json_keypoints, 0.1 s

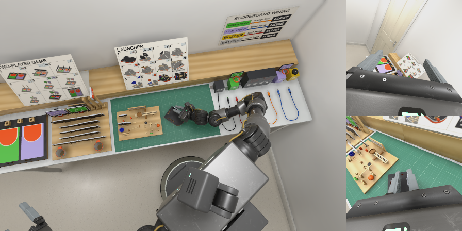R 481 -238 82, 79 21 -57, 26 -96 0, 19. L 421 526 634, 98 16 -7, 18 -92 35, 110. Base. Camera 177 57 1385, 21 -19 -96, -67 -74 0
{"right": {"points": [385.9, -264.1, 150.7, 475.8, -219.7, 81.9, 486.0, -257.0, 82.1]}, "left": {"points": [302.4, 506.5, 642.8, 432.0, 466.2, 657.0, 409.0, 585.8, 611.7]}, "base": [0.0, 0.0, 0.000]}

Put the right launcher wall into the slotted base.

{"right": {"points": [411.4, -231.2, 168.6, 496.0, -177.6, 99.8, 510.1, -213.7, 100.0]}, "left": {"points": [302.9, 506.8, 642.7, 432.5, 466.5, 656.8, 409.4, 586.1, 611.5]}, "base": [0.1, 0.0, 0.000]}
